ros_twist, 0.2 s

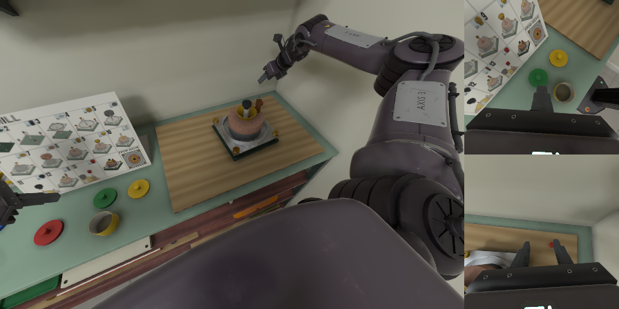R 685 -501 1047, 60 9 -80, 14 -99 0, 47. L 482 341 1016, 25 -43 -87, -87 -50 0, 0. Base. Head -27 54. Camera 120 -33 1437, 51 -27 -82, -46 -89 0

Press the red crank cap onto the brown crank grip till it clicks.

right_twist: {linear: {x: 0.057, y: -0.053, z: -0.222}, angular: {x: 0.01, y: 0.25, z: -0.50}}
right_gripper: {position: 0.047}
left_twist: {linear: {x: 0.000, y: 0.000, z: 0.000}, angular: {x: 0.00, y: 0.00, z: 0.00}}
left_gripper: {position: 0.000}
cmd_vel: {linear: {x: 0.000, y: 0.000}, angular: {z: 0.00}}
head: {pan: 0.00, tilt: 0.00}
